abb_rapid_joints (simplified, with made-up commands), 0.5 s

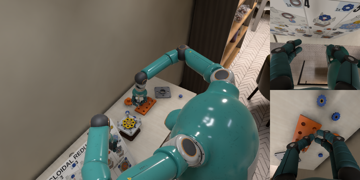R joints 85 51 -80 104 76 -80 43, 467 -142 61, 11 -6 -99, 86 50 7, 1, tips 0 -9 146, 12 12 148, -12 5 145. L joints 130 102 -115 134 -74 79 -40, 313 321 219, -1 0 -100, 0 -100 0, 73, tips 0 46 146, 12 -44 147, -12 -45 147. Torso joints 473. Base. Camera -83 642 1082, 43 -59 -69, -82 -58 -2
T_ROB_R: MoveAbsJ [85.1,51.5,-80.0,104.3,76.3,-79.5,42.9], v10, fine, tool0;
T_ROB_R: g_MoveTo 0.9;
T_ROB_R: Set_thumb [0.0,-9.1,145.6];
T_ROB_R: Set_index [11.5,12.5,147.6];
T_ROB_R: Set_middle [-11.5,5.4,145.4];
T_ROB_L: MoveAbsJ [130.2,102.0,-115.3,133.5,-73.6,78.8,-39.9], v10, fine, tool0;
T_ROB_L: g_MoveTo 73.2;
T_ROB_L: Set_thumb [0.0,45.9,145.6];
T_ROB_L: Set_index [11.5,-44.2,147.1];
T_ROB_L: Set_middle [-11.5,-44.6,146.7];
Set_torso [472.9];
Set_base [0.0,0.0,0.0];

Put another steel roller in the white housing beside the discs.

T_ROB_R: MoveAbsJ [93.6,44.2,-77.1,107.6,82.5,-87.0,53.6], v300, fine, tool0;
T_ROB_R: g_MoveTo 0.0;
T_ROB_R: Set_thumb [0.0,-4.4,143.7];
T_ROB_R: Set_index [11.5,5.4,144.8];
T_ROB_R: Set_middle [-11.5,5.8,145.9];
T_ROB_L: MoveAbsJ [130.3,102.1,-115.2,133.6,-73.6,78.9,-39.8], v10, fine, tool0;
T_ROB_L: g_MoveTo 73.0;
T_ROB_L: Set_thumb [0.0,45.6,145.6];
T_ROB_L: Set_index [11.5,-44.6,147.1];
T_ROB_L: Set_middle [-11.5,-44.5,146.8];
Set_base [-0.1,0.2,0.0];
